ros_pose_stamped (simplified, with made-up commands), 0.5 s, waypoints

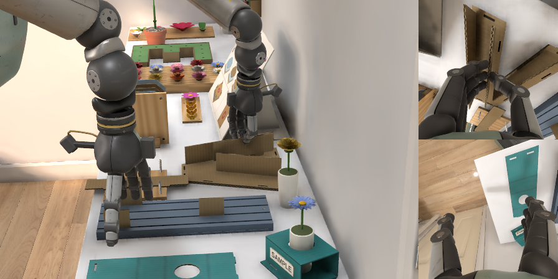R 475 -361 226, 0 0 -100, 0 100 0, 126, tips 0 -75 145, 23 74 147, 0 74 147, -23 74 147. L 602 320 79, -8 13 -99, 49 -86 -15, 0, tips 0 9 144, 23 -7 146, 0 -7 146, -23 -7 146. Camera 776 -1331 771, -15 91 -39, 99 15 -3
right_pose: {position: {x: 0.4751, y: -0.3612, z: 0.2255}, orientation: {x: 0.000, y: -1.000, z: -0.001, w: 0.001}}
right_gripper: {position: 0.1261}
right_thumb: {thumb_x: 0.0000, thumb_y: -0.0753, thumb_z: 0.1451}
right_index: {index_x: 0.0230, index_y: 0.0736, index_z: 0.1467}
right_middle: {middle_x: 0.0000, middle_y: 0.0736, middle_z: 0.1467}
right_ring: {ring_x: -0.0230, ring_y: 0.0736, ring_z: 0.1467}
left_pose: {position: {x: 0.6024, y: 0.3201, z: 0.0789}, orientation: {x: -0.964, y: -0.257, z: 0.023, w: 0.072}}
left_gripper: {position: 0.0000}
left_thumb: {thumb_x: 0.0000, thumb_y: 0.0086, thumb_z: 0.1440}
left_index: {index_x: 0.0230, index_y: -0.0069, index_z: 0.1462}
left_middle: {middle_x: 0.0000, middle_y: -0.0068, middle_z: 0.1464}
left_ring: {ring_x: -0.0230, ring_y: -0.0069, ring_z: 0.1463}

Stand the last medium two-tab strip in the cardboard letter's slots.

right_pose: {position: {x: 0.4750, y: -0.3612, z: 0.2253}, orientation: {x: -0.001, y: -1.000, z: -0.001, w: 0.001}}
left_pose: {position: {x: 0.6022, y: 0.3189, z: 0.0753}, orientation: {x: -0.964, y: -0.256, z: 0.021, w: 0.073}}
left_thumb: {thumb_x: 0.0000, thumb_y: -0.0117, thumb_z: 0.1325}
left_index: {index_x: 0.0230, index_y: 0.0040, index_z: 0.1414}
left_middle: {middle_x: 0.0000, middle_y: 0.0052, middle_z: 0.1408}
left_ring: {ring_x: -0.0230, ring_y: 0.0036, ring_z: 0.1418}
